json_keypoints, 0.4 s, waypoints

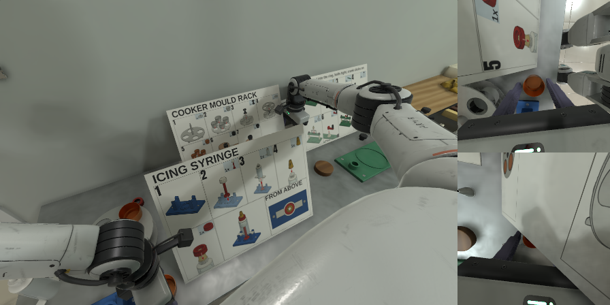R 519 -625 833, 6 -10 -99, 99 -15 7, 68. L 300 23 832, 0 0 -100, -100 -4 0, 68. Base. Camera 138 -47 1360, 59 -41 -69, -57 -82 0
{"right": {"points": [512.3, -612.8, 952.4, 476.1, -618.3, 830.0, 562.8, -631.5, 836.5]}, "left": {"points": [300.1, 23.2, 951.6, 256.4, 21.7, 831.6, 344.1, 25.1, 831.7]}, "base": [0.0, 0.0, 0.000]}

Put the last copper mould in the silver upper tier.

{"right": {"points": [512.5, -612.5, 952.7, 487.8, -619.8, 831.1, 551.8, -629.5, 836.0]}, "left": {"points": [300.0, 24.0, 952.1, 268.0, 21.6, 832.1, 332.7, 24.6, 832.2]}, "base": [-0.1, 0.1, 0.000]}
